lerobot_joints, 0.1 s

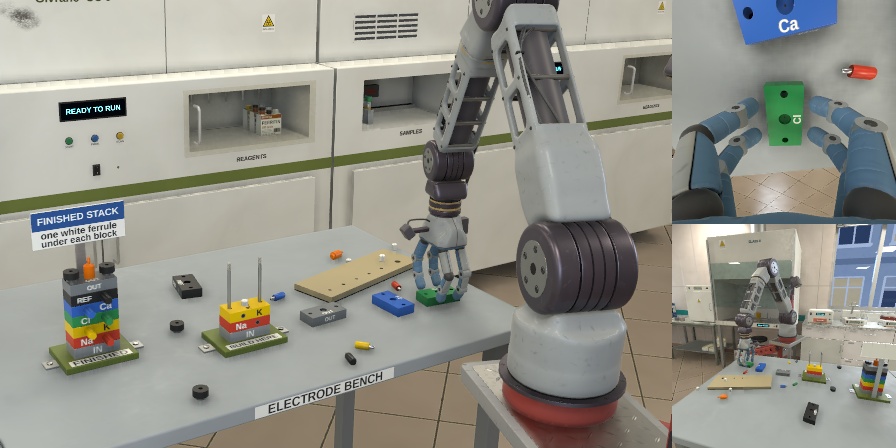R joints 90 33 118 -1 29 -13, 286 -482 28, 0 0 -100, 23 -97 0, 50, tips 18 -33 147, 18 33 147, -18 34 147, -18 -34 147. Torso joints 398. Base. Camera 900 1036 699, -24 -91 -32, -97 25 3
{"j1.pos": 89.9, "j2.pos": 33.4, "j3.pos": 118.0, "j4.pos": -0.5, "j5.pos": 28.5, "j6.pos": -12.6, "grip.pos": 40, "thumb_x.pos": 18.4, "thumb_y.pos": -32.6, "thumb_z.pos": 146.8, "index_x.pos": 18.4, "index_y.pos": 33.3, "index_z.pos": 146.9, "middle_x.pos": -18.4, "middle_y.pos": 33.9, "middle_z.pos": 146.5, "ring_x.pos": -18.4, "ring_y.pos": -33.5, "ring_z.pos": 146.9, "t1.pos": 398.2, "forward.pos": 0.0, "left.pos": 0.0, "turn_left.pos": 0.0}

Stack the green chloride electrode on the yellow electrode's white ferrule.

{"j1.pos": 89.9, "j2.pos": 34.4, "j3.pos": 118.1, "j4.pos": -0.5, "j5.pos": 27.4, "j6.pos": -12.6, "grip.pos": 33, "thumb_x.pos": 18.4, "thumb_y.pos": -27.6, "thumb_z.pos": 146.8, "index_x.pos": 18.4, "index_y.pos": 28.3, "index_z.pos": 146.9, "middle_x.pos": -18.4, "middle_y.pos": 28.9, "middle_z.pos": 146.5, "ring_x.pos": -18.4, "ring_y.pos": -28.5, "ring_z.pos": 146.9, "t1.pos": 398.2, "forward.pos": 0.1, "left.pos": 0.0, "turn_left.pos": 0.0}
